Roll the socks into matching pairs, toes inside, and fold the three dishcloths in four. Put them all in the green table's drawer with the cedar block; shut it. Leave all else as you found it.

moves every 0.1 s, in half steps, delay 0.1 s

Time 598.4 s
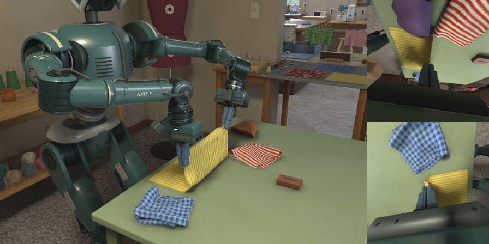C521 R497619474507600495416509554002e428554440 L532612530478585453582490443002e531563630

R467522519487500480500e473500489 L462522525488500479500e481494548
R470522520487500480500 L466522525488500479500
R470522520488500482500 L466524525490500481500
R469524518489500483500 L468528524491500482500
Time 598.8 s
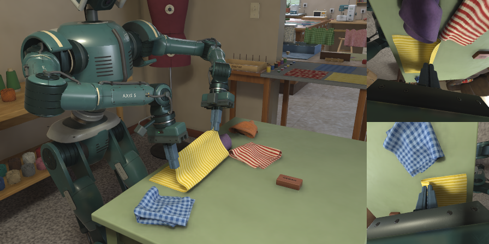C521 R490624478522597486419526553002e422555437 L524617535491584446579473445002e527563639

R469526518488500486500 L468532521493498483500
R469528518490502488500 L470536520493498483500
R467532519490502488500 L469542523493500486500
R472528519491500487500 L474542519493500486500
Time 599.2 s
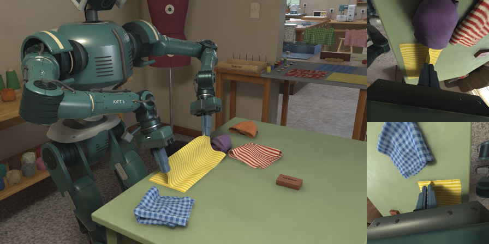C521 R484629483532593479423538551002e420559437 L518624539501581441575461447002e523565645

R475526517491500487500 L478538517493498486500
R482520509491500487500 L484528513493498483500
R489512505491500487500 L491518508495500484500
R494506502 L498510504496500491500
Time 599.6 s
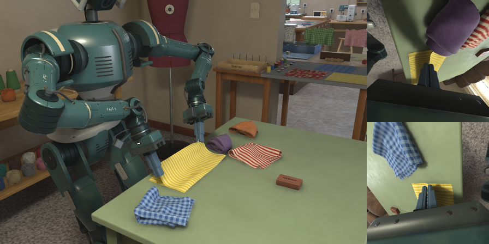C521 R480633485541587474427549548002e419565438 L514630542510577437571450450002e520569648

hold
hold
hold
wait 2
R502500499499500498524 L501500502499500498524
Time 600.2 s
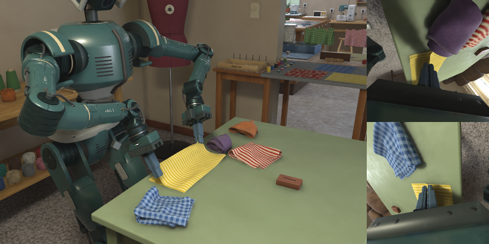C521 R479633485542587473427549548002e419565438 L514631542511577437570449450002e520570649

hold
R500500500
hold
hold
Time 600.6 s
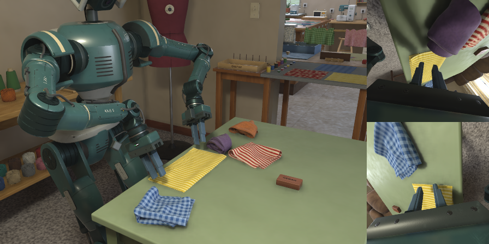C521 R480633485542586473428550547026e419565438 L514631542511576436570448450026e520570649

hold
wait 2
R487482509 L493488512e490498514
R473464518 L488476525e481490529
R470454520498500501500 L487468530
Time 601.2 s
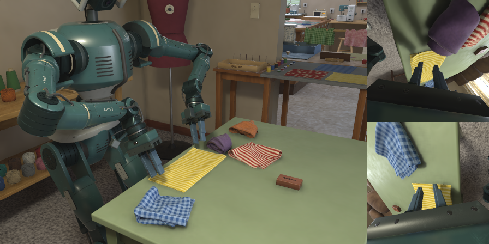C521 R477630487542586473428550547026e419564437 L513629545511576436570448450026e518569652

R475456517501502502504 L490468525503500501504
R486464512507512503500 L496472512510508501500
R494476506513522501503 L500478500516518502504
R503482508516526502500e507494500 L507480488520524501500
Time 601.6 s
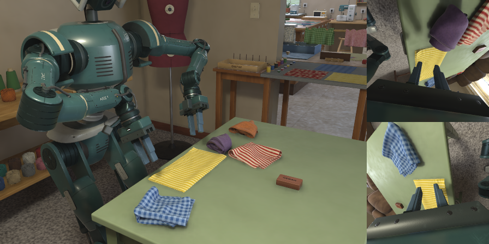C521 R473622490539588473431547555033e419562437 L511623548507580441567452443033e518565654

R504482509518528502503e509494503 L511480483521524503503
R506482513518528502500e513496506 L513480477521524503500
R507484514517528503504 L516480470520522501504
R510486515517528503500 L518480466520524501500
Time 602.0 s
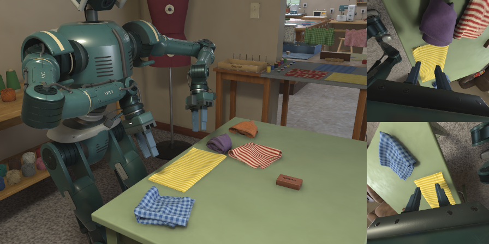C521 R474618492533592477444538574040e422561438 L514618543497588453556463426040e525565643

R511488517518528502503 L518482466521524503503
R510490519517528501500 L519484463521522503500
R510492519516526502500 L517486465520520501500
R509494513511516502500 L509492477512514500500
